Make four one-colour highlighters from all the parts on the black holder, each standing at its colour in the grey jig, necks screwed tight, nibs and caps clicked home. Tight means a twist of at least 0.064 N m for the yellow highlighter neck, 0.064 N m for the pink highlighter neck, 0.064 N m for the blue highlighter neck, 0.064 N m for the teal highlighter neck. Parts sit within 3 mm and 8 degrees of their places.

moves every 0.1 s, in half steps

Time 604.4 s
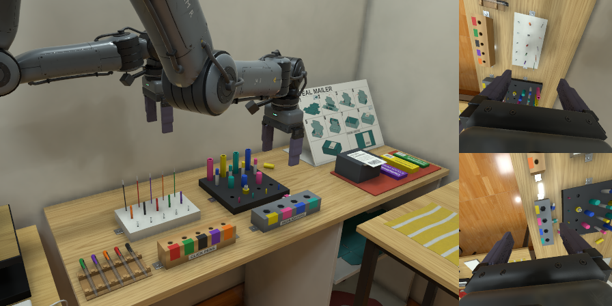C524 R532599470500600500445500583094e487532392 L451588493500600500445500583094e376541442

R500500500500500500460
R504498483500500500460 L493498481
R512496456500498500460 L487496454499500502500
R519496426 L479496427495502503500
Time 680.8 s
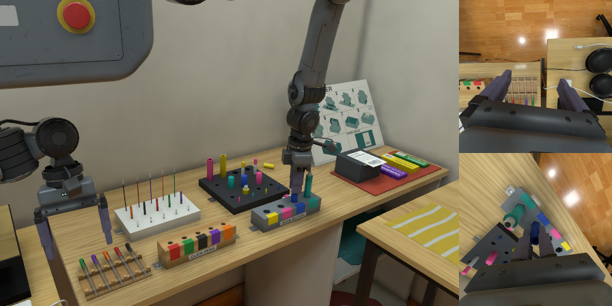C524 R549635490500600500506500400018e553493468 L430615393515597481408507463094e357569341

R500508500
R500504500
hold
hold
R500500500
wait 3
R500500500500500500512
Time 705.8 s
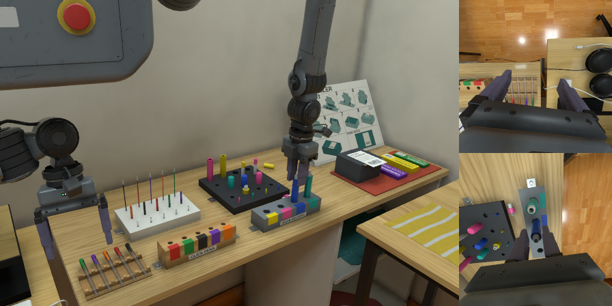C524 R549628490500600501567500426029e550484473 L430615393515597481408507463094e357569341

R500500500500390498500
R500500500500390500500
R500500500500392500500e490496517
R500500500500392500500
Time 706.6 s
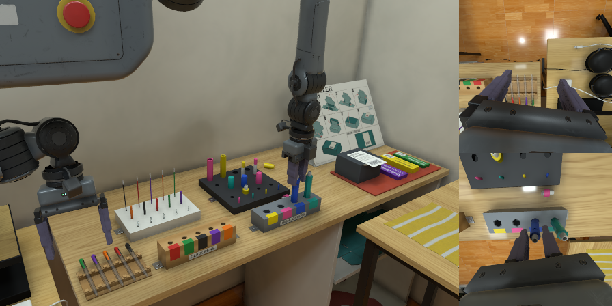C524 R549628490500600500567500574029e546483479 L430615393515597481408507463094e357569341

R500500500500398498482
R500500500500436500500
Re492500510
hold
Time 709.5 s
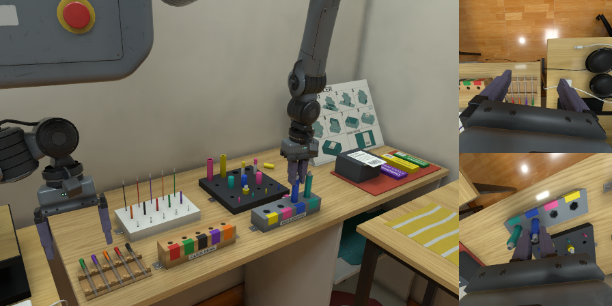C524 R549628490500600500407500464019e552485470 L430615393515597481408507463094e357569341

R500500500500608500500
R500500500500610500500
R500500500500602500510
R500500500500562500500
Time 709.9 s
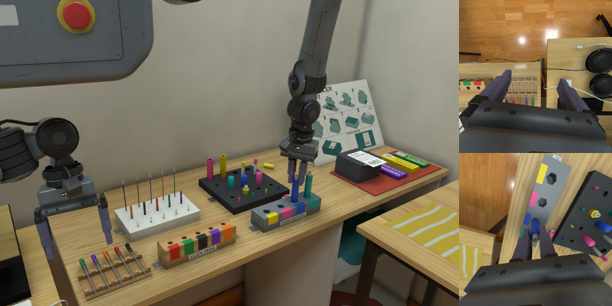C524 R549628490500600500414500552019e552486469 L430615393515597481408507463094e357569341

R500500500500522500500
hold
R500500500500492500500
R500500500500452500500
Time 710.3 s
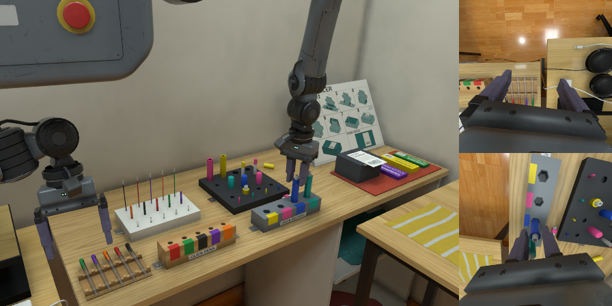C524 R549628490500600500418500558029e552486468 L430615393515597481408507463094e357569341

R500500500500412500500
R500500500500394500500
R500500500500392500500e494494510
R500500500500390500500
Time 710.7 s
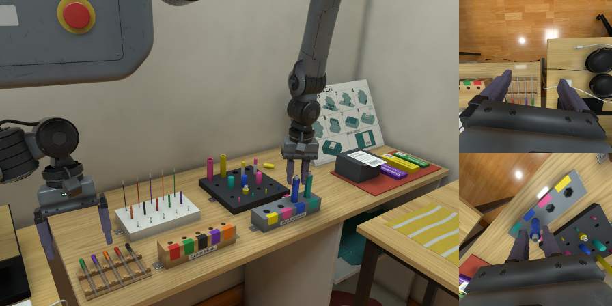C524 R549628490500600500401500488029e552486470 L430615393515597481408507463094e357569341

R500500500500390500500
R500500500500392500500
R500500500500392500500
R500500500502392500500
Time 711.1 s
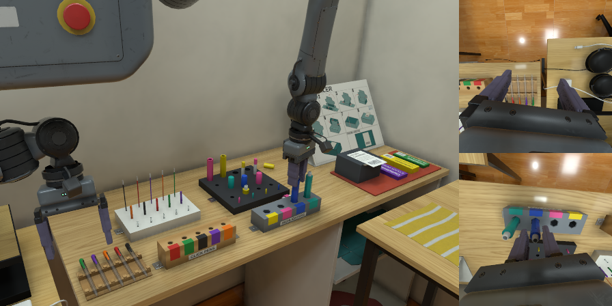C524 R549628490500600500442500418029e551485471 L430615393515597481408507463094e357569341

R500500500502390500500
R500500500500390500500
R500500502500392500500
R500500502500392500500
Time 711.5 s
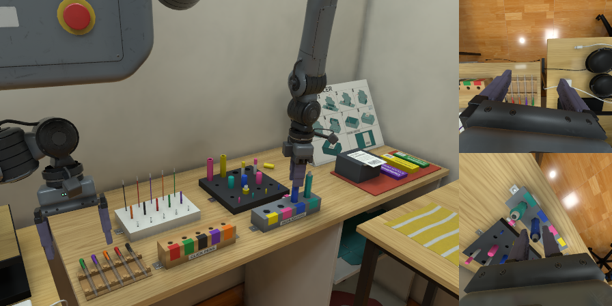C524 R549628490500600500522500402029e550485472 L430615393515597481408507463094e357569341

R500500500500390500500
R500500500500390500500
R500500500500392500500
R500500500502392500500e491496514
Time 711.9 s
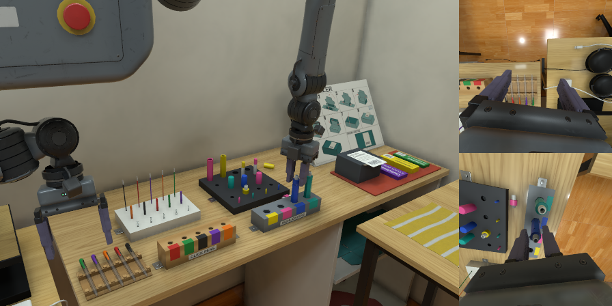C524 R548628490499600500587500451029e549484474 L430615393515597481408507463094e357569341

R500500498502392500500
R500500500500392500500
R500500502500390500500
R500500500500390500500
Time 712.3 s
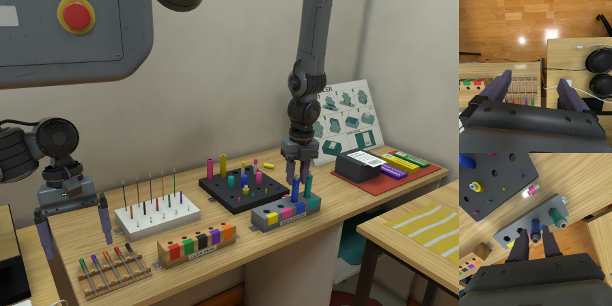C524 R549628490499600500595500531029e547484477 L430615393515597481408507463094e357569341

R500500498500392500500
R500500500502392500500e486498520
R500500500502398500482
R500500500500438500500
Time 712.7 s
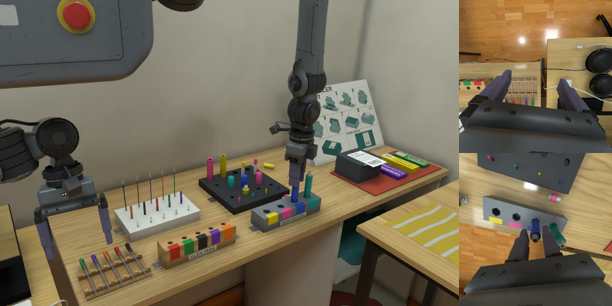C524 R549628490500600501543500590029e545483480 L430615393515597481408507463094e357569341

R500500500500480500500
R500498502500496500500
hold
R500500500
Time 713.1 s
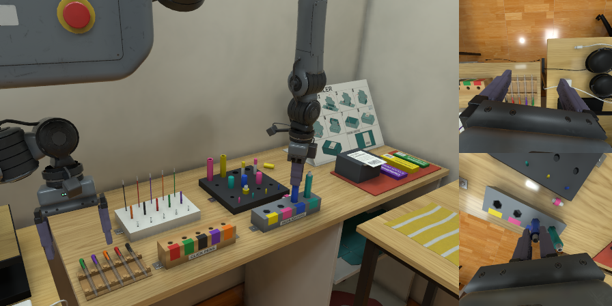C524 R549628490500600500534500594019e544483481 L430615393515597481408507463094e357569341

hold
hold
R500500500500548500500
R500500500500594498500
R500500500500608498500
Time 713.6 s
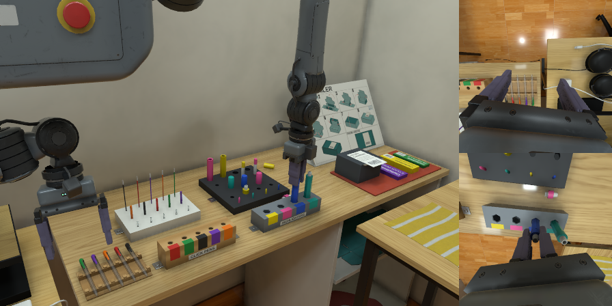C524 R548628490500600500572500570019e546483479 L430615393515597481408507463094e357569341

R500500500500608500500
R500500500500608500500
R500500500500608500500
R500500500500608500500
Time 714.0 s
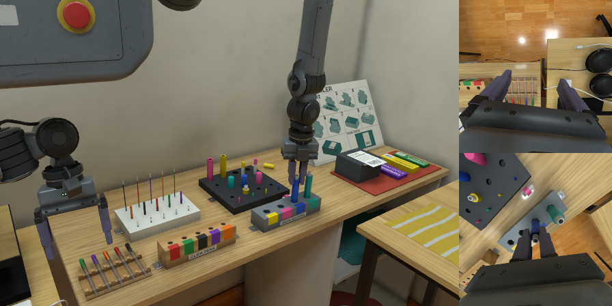C524 R549628490500600500600500494019e548484476 L430615393515597481408507463094e357569341

R500500500500610500500
R500500500500610500500
R500500500500608500500
R500500500500608500500
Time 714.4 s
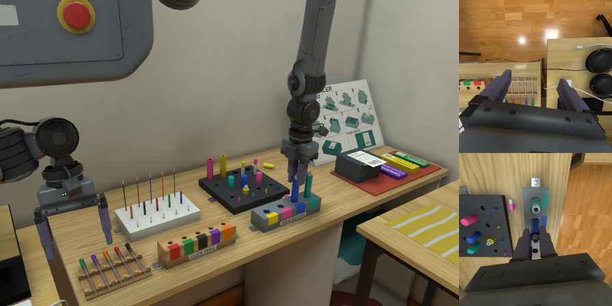C524 R549628490500600500563500422019e550485473 L430615393515597481408507463094e357569341

R500500500500610500500
R500500500500610500500
R500500500502608500500
R500500500502608500500
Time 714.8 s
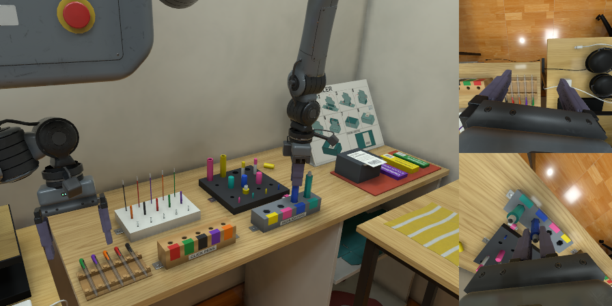C524 R549628490501600500495500400019e551485471 L430615393515597481408507463094e357569341

R500500502500610500500
R500500502500610502500
R500500502502608500500
R500500502502608500500
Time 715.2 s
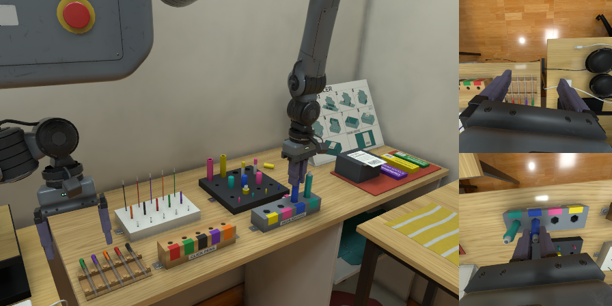C524 R549628490500600500417500445019e552486470 L430615393515597481408507463094e357569341

R500500502500610500500
R500500502500610500500
R500500502502608500500
R500500502502608500500
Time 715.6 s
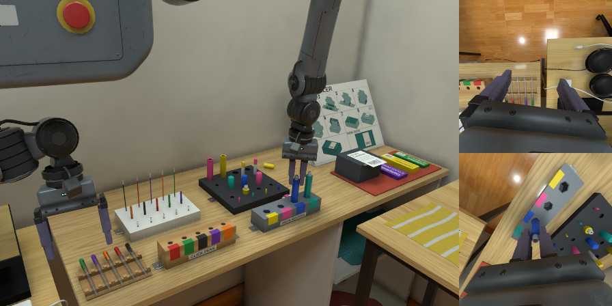C524 R549628490500600500403500525019e552486469 L430615393515597481408507463094e357569341

R500500502502602500510
R500500502500564500500
hold
hold
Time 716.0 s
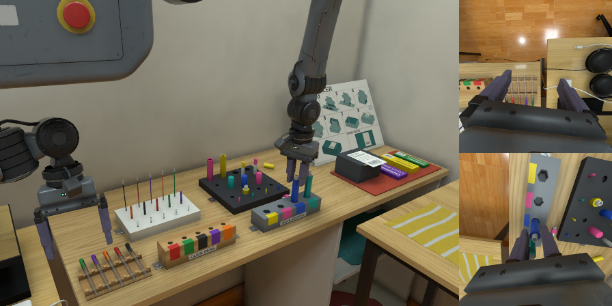C524 R549628490500600500420500560029e553486468 L430615393515597481408507463094e357569341

hold
hold
R500500498500492500500
R500500500500454500500
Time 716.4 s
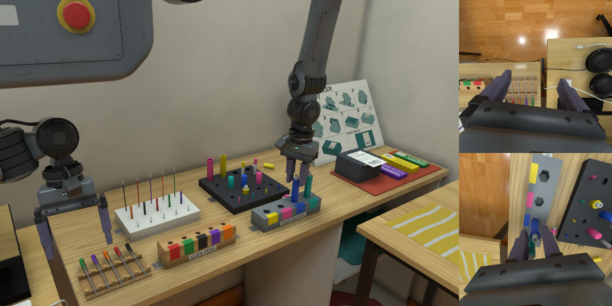C524 R549628490500600500415500553029e553486469 L430615393515597481408507463094e357569341

R500500500500414500500
R500500500500394500500
R500500500500390500500e494494510
R500500500500392500500
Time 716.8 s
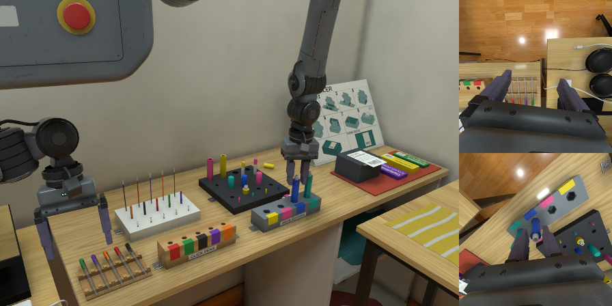C524 R549629490500600500403500477029e552486470 L430615393515597481408507463094e357569341

R500500500500392500500
R500500500500390500500
R500500500500390500500
R500500500500392500500
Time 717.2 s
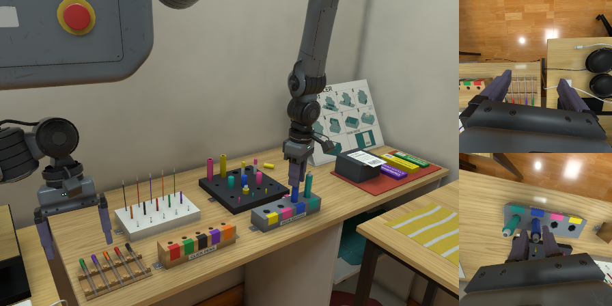C524 R549628490500600500451500413029e551485471 L430615393515597481408507463094e357569341

R500500500500392500500
R500500500500390500500
R500500500500390500500
R500500500500392500500
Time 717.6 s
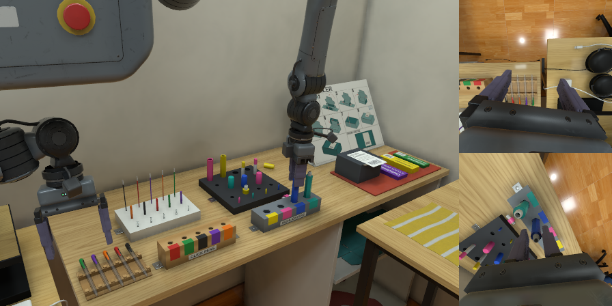C524 R549628490500600500532500405029e550485472 L430615393515597481408507463094e357569341

R500500498500392500500
R500500500500390500500
R500500500500390500500
R500500500500392500500
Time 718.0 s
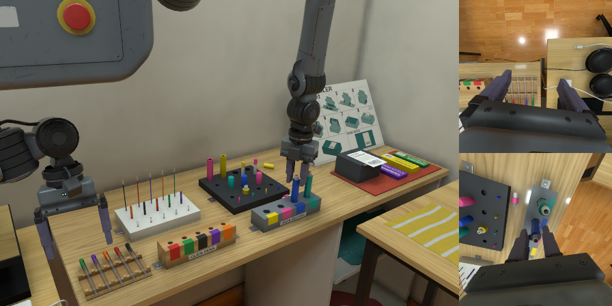C524 R549628490500600500592500460029e549485474 L430615393515597481408507463094e357569341

R500500500500392500500e491496514
R500500502500392500500
R500500500500390500500
R500500500500390500500
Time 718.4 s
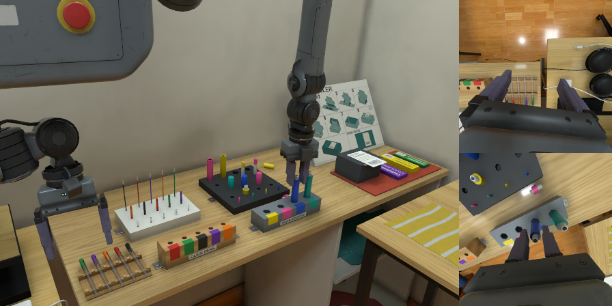C524 R549628490500600500591500541029e548484476 L430615393515597481408507463094e357569341

R500500500500392500500
R500500500500392500500
R500500500500398500482e486498520
R500500500500438500500
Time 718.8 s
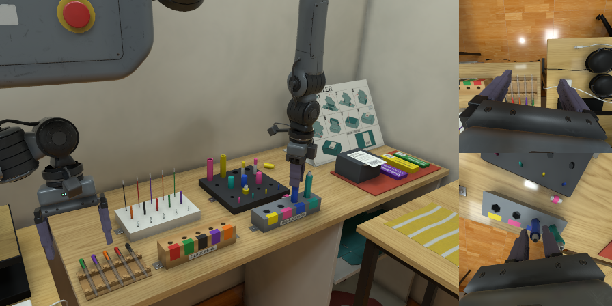C524 R549628490501600500538500593029e545484480 L430615393515597481408507463094e357569341

R500500500500480500500
hold
R500500500500500500500
hold
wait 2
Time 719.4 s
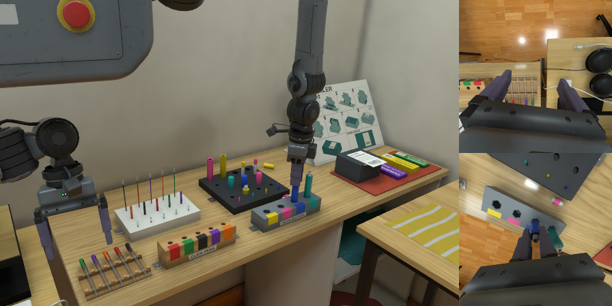C524 R549629490500600500534499594019e545484480 L430615393515597481408507463094e357569341

R500500498498546500500
R501500498499592502500
R501500498500608502500
R500500498500608500500
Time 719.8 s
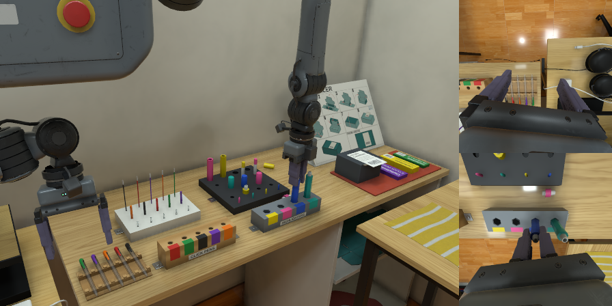C524 R549629490500600500578500562019e547484478 L430615393515597481408507463094e357569341

R498500500498608500500
R500500500498610500500
R500500500500610500500
R500500500500608500500
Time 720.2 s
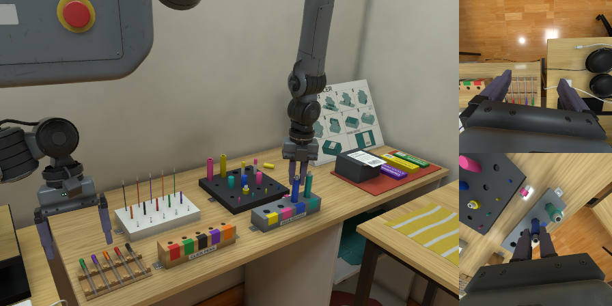C524 R549629490500600500599500483019e549484475 L430615393515597481408507463094e357569341

R500500500500608500500
R500500500500610500500
R498500500500610500500
R500500500500608500500
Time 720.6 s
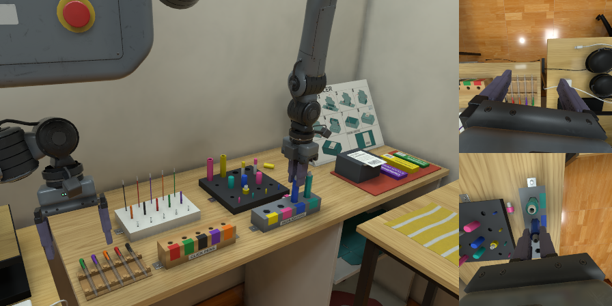C524 R549629490500600500554500416019e550485473 L430615393515597481408507463094e357569341

R500500500500608500500
R500500500500610500500
R500500500500610500500
R500500500500608500500
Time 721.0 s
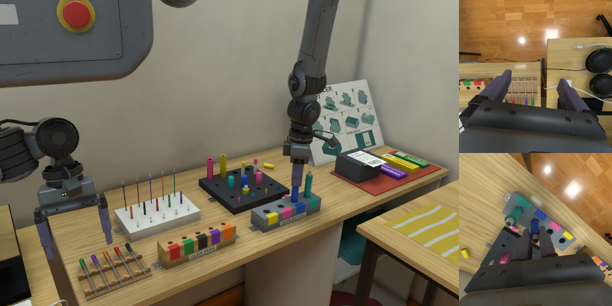C524 R549629490500600500484500401019e551485471 L430615393515597481408507463094e357569341

R500500500500610500500
R500500502500610500500
R500500502500608500500
R500500500500608498500
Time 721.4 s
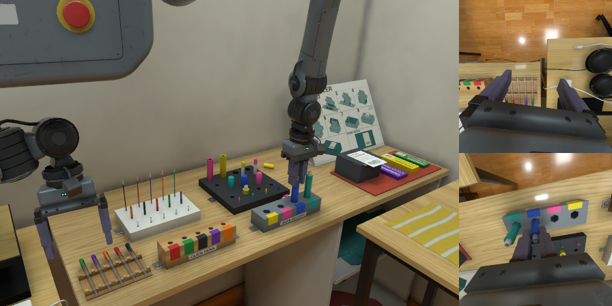C524 R549629490499600500411499454019e552486470 L430615393515597481408507463094e357569341

R500500500500610498500
R500500500500610500500
R500500500500610500500
R500500500500604500500
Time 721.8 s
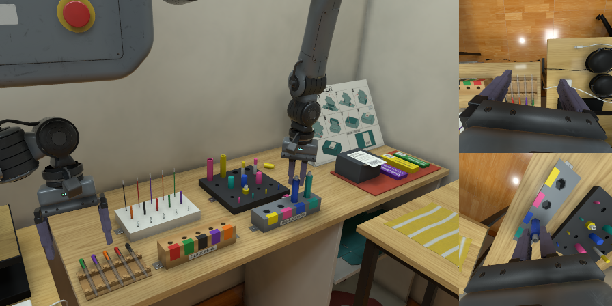C524 R549629490500600500403500524020e552486469 L430615393515597481408507463094e357569341

R500500502500564500500
R500500500500522500500
hold
hold
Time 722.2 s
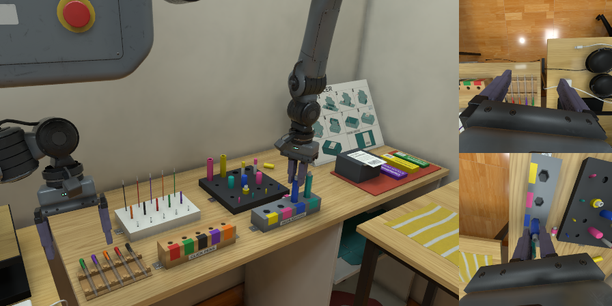C524 R549629490500600500419500559019e553486469 L430615393515597481408507463094e357569341

R500500500500502500513
hold
hold
hold
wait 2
